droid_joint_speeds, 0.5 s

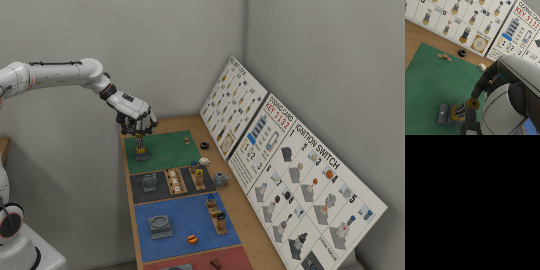R joints -14 2 104 -61 75 63, 609 10 86, 3 -2 -100, 58 -81 3, 10, tips 25 45 154, 26 88 156, 9 64 89, -14 61 79, -31 59 72. Torso joints 329. Base. Camera -207 -997 800, 66 57 -49, 64 -76 -1

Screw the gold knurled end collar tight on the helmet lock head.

[-0.05, 0.57, -0.72, -0.44, 1.40, 0.45, 1.00, 0.004, -0.001, 0.001, 0.000, 0.000, -0.002, 0.000, 0.000, 0.000, 0.000, 0.000, 0.000, 0.000, 0.000, 0.000, 0.000, 0.000, 0.000, 0.000]
